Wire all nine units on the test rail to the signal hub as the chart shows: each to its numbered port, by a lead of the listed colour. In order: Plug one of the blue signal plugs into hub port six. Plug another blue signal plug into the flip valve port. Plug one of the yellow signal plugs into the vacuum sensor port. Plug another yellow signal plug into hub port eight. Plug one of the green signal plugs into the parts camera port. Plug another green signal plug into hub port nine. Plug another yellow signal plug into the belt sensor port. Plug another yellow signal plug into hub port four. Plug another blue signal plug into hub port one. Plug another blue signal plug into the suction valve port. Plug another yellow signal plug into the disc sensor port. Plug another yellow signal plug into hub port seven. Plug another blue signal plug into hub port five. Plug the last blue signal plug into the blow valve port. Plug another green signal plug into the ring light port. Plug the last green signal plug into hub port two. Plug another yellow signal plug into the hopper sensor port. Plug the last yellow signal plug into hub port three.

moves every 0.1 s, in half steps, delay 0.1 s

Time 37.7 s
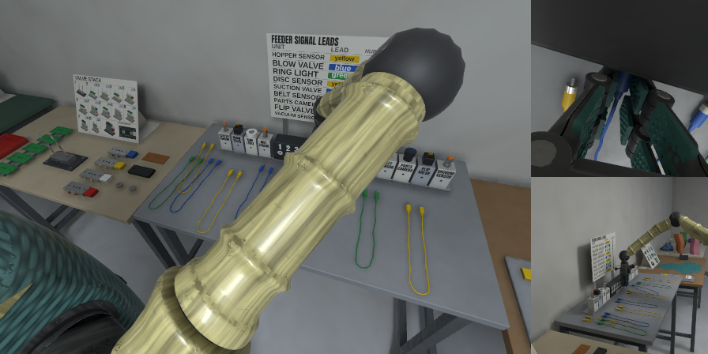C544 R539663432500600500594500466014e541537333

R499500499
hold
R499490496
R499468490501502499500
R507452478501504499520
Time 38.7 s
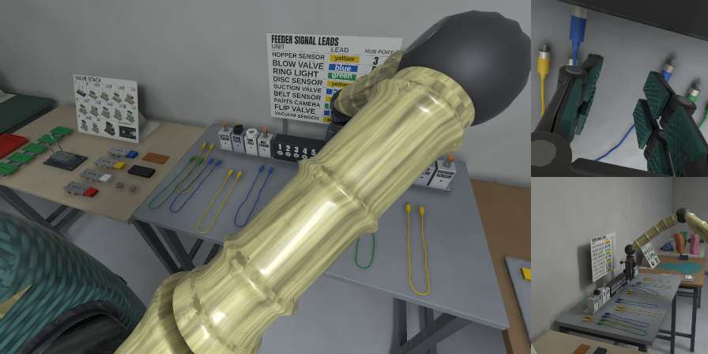C544 R552653420500600500592501460043e546530320

R568498456499508499500e526504458
R554498465499508499500e520504469
R535502477e513502478
R515500490500502500500
hold
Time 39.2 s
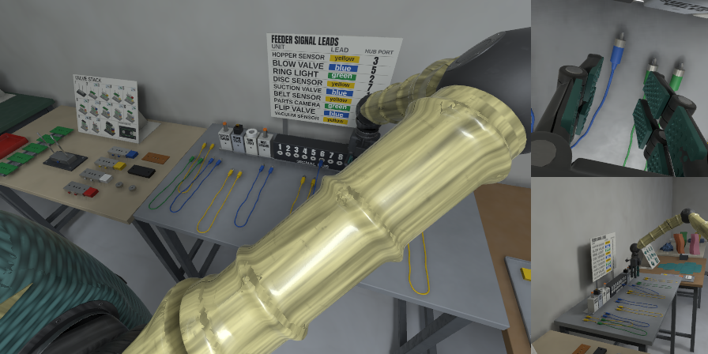C544 R566653411500600500589500454043e553531309

hold
hold
hold
R494532503500496500485
R488564505500494500500
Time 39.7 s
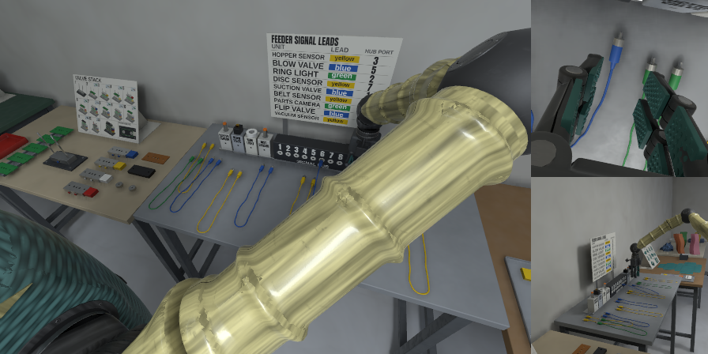C544 R566653411500600500589500454042e553531309

R491582505500494500500e502536533
R497576503
R497560500
R499540499
R499520499
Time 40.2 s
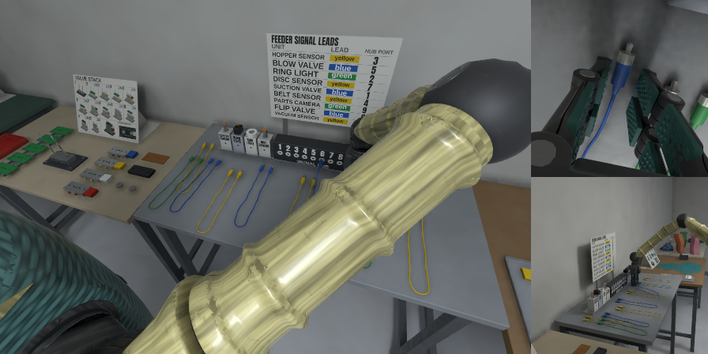C544 R565673411499600500590500457028e554541316

hold
hold
R497498500500500500472
hold
hold
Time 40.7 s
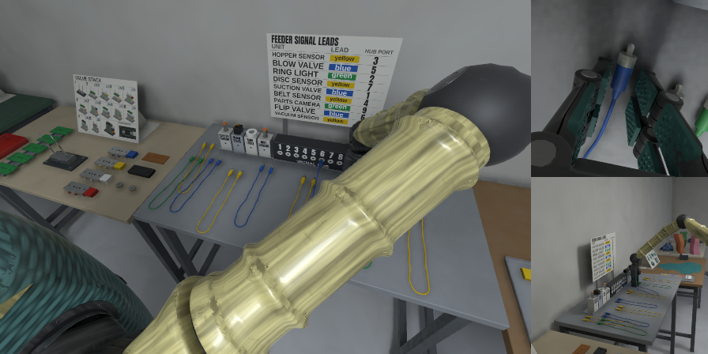C544 R565674411499600500590501457018e555542317

hold
R501496499
R510480496
R524462494e501482480
R549454486500498500500
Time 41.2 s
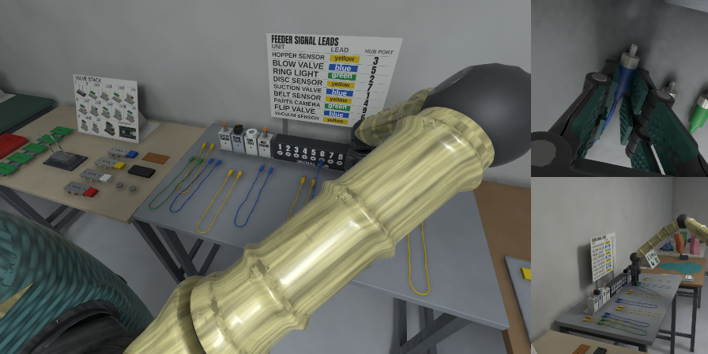C544 R567672411499600500590501457013e555542316

R571458480499496499500
R585466478500494500500
R589474477500494500500
R591480475e531532459
R586484477500496497500e530536462
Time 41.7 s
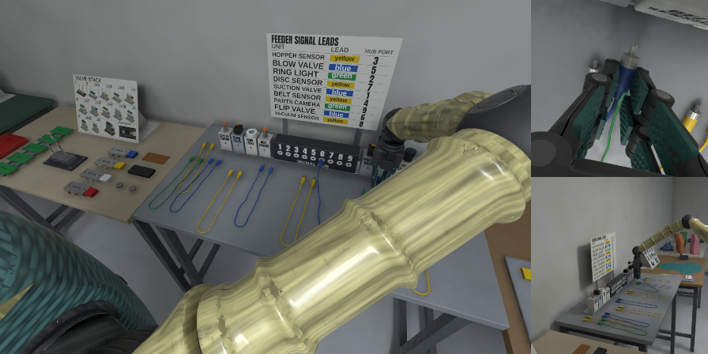C544 R587662405499600500592501461013e561543305

R576492480e529540469
R562498485500496500500e535560464
R555500486e542586451
R542500487e536582457
R522500491e521552473
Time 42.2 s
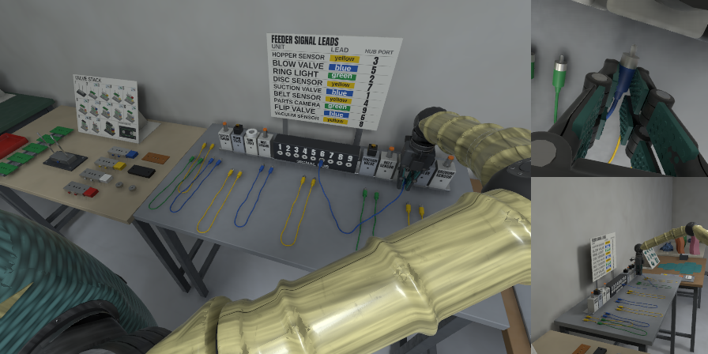C544 R606661400499600500593501464013e570558294

R509500498e511530485
R503498500500498497500e509526492
R504498499e509530489
R504500499e509534489
R507500499e509536489
